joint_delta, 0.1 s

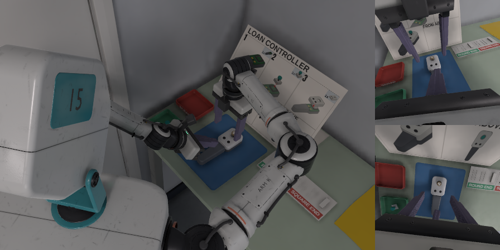R joints 95 38 -94 74 -85 90 -103, 560 -259 103, 0 0 -100, -66 -75 0, 84. L joints 108 -9 -125 90 41 -29 94, 504 -219 84, 50 -58 -64, -76 -65 0, 0. Torso joints 293. Base. Camera -206 -247 1051, 62 10 -78, 17 -98 1

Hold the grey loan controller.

R500500500501500500500499 L499500500500499499500500 B500500500
